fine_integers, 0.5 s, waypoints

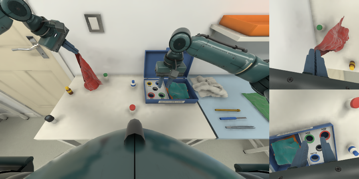R 426 -145 171, 0 2 -100, -1 100 2, 29. L 562 303 281, 48 -24 -84, -75 38 -54, 2. Base. Head 0 48. Camera 108 0 492, 67 0 -74, 0 -100 0
42557,-14468,17081,116,-31374,-240,2913,56191,30295,28146,-14529,23487,-6852,164,0,0,0,3,8376

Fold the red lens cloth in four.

42543,-14474,17059,114,-31375,-242,2913,52470,28269,33681,-16277,23608,-7128,0,-2,7,1,-18,8362
